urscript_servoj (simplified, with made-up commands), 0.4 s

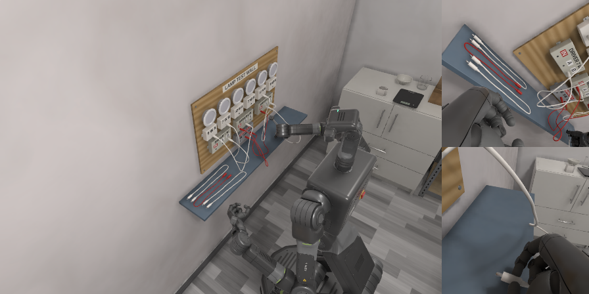R joints 47 53 -57 100 21 -101 144, 504 -419 904, 46 -7 -88, -16 -99 0, 0, tips 18 35 106, 20 56 108, 7 45 62, -10 43 55, -22 42 50. L joints -20 19 28 130 91 -69 48, 314 203 1009, 7 -100 -6, -94 -9 32, 9, tips 18 -30 106, 17 -65 108, 6 -43 74, -10 -40 66, -21 -39 60. Torso joints 338. Base. Camera -183 877 2149, 50 -54 -68, -77 -64 -5
right: servoj([0.8154, 0.9305, -0.9988, 1.7401, 0.3711, -1.7641, 2.5079])
right: rq_move(255)
right: set_thumb([0.018, 0.035, 0.106])
right: set_index([0.020, 0.056, 0.108])
right: set_middle([0.007, 0.045, 0.062])
right: set_ring([-0.010, 0.043, 0.055])
right: set_little([-0.022, 0.042, 0.050])
left: servoj([-0.3499, 0.3292, 0.4880, 2.2675, 1.5843, -1.2108, 0.8418])
left: rq_move(230)
left: set_thumb([0.018, -0.030, 0.106])
left: set_index([0.017, -0.065, 0.108])
left: set_middle([0.006, -0.043, 0.074])
left: set_ring([-0.010, -0.040, 0.066])
left: set_little([-0.021, -0.039, 0.060])
set_torso([0.338])
set_base([0.000, 0.000, 0.0000])

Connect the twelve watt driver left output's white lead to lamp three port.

right: servoj([0.8632, 1.0719, -0.8546, 2.0278, 0.6355, -1.9191, 2.5155])
right: set_thumb([0.020, 0.044, 0.101])
right: set_index([0.021, 0.046, 0.102])
right: set_ring([-0.011, 0.042, 0.056])
right: set_little([-0.021, 0.042, 0.050])
left: set_thumb([0.018, -0.029, 0.106])
left: set_index([0.017, -0.065, 0.107])
